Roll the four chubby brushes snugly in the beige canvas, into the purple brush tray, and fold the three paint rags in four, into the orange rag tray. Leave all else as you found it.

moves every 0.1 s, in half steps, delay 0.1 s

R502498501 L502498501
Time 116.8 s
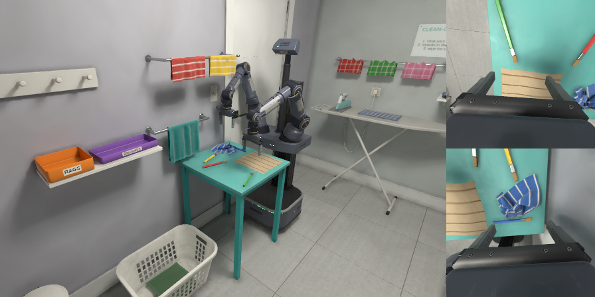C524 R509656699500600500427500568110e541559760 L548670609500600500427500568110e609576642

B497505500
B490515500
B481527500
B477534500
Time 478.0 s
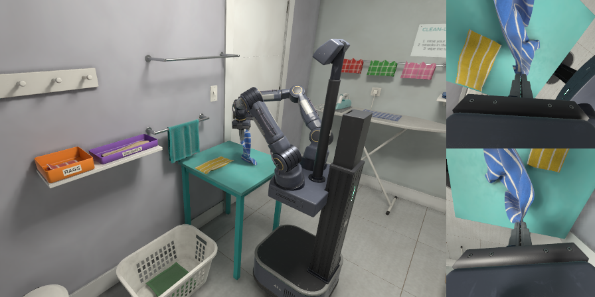C524 R548655676500600499410500544001e623587662 L533655628509600500593491465002e537573554

R535456493501518498500 L488456503499522506500
R535458493500518500500 L486458507500524504500
R536460492500518500500 L488462508500524504500
R535462489500518500500 L488462508502524505500
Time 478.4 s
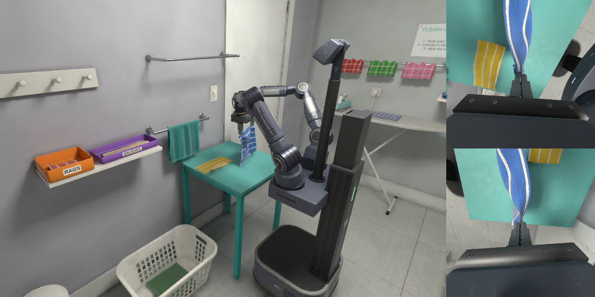C524 R556644675500600500418500557001e633579658 L530645630505600499585496447002e538572554

R534466486500518500500 L489466510501524507500
R534470486500518500500e531484489 L488468512501524507500
R532474487500516500500 L491474511500522504500
R521484492498510499500 L495484507501512503500
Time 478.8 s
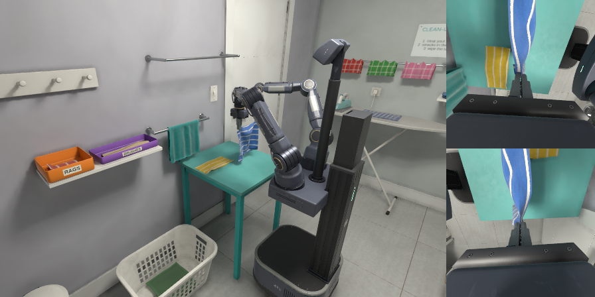C524 R562639673500600500425500566001e638576655 L528639632501600500576499435002e539572555

hold
hold
L501500498
hold
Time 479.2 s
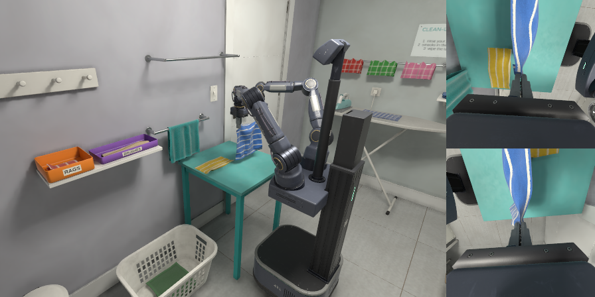C524 R564638672500600499427501568001e640575654 L527638633500600500573500432002e539572556

hold
hold
hold
hold
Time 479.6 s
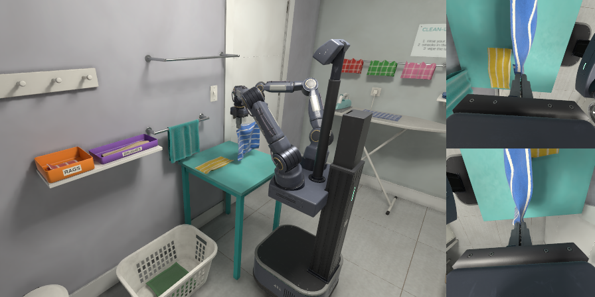C524 R564638672500600499427500568001e640575654 L527638633500600500573500432002e539572556

hold
hold
hold
hold
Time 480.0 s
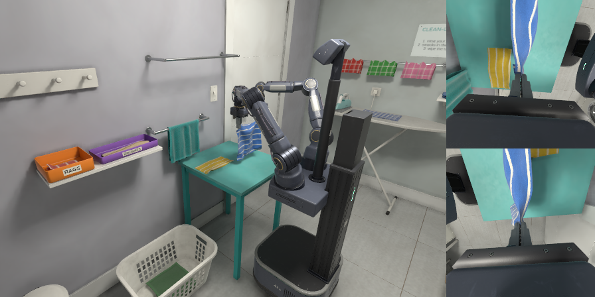C524 R564638672500600499427500568001e640575654 L527638633500600500573500432002e539572556

hold
hold
hold
hold
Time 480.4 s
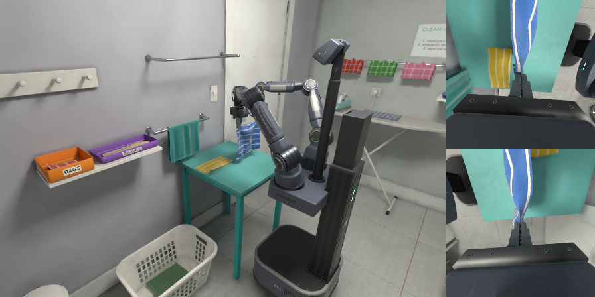C524 R564638672500600499427500568001e640575654 L527638633500600500573500432002e539572556

hold
hold
hold
hold
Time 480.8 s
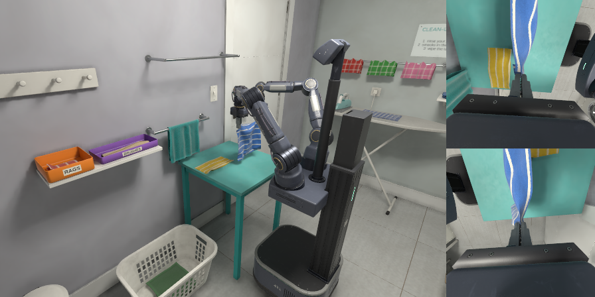C524 R564638672500600499427500568001e640575654 L527638633500600500573500432002e539572556

hold
hold
hold
hold
